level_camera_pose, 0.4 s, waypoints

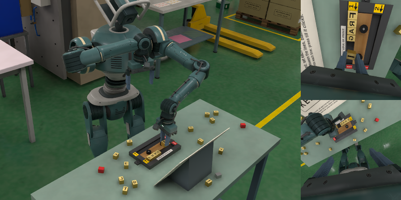R -4 794 1441, 0 100 0, -86 0 -51, 110. L 131 1089 1396, -1 100 1, -60 -1 80, 25. Base. Camera 1163, 3 52 85, 100 -6 0
R499698610500600500414500449110 L533772599499600501440499580025 B500500500

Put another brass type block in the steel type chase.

L530776595499600500428499569016
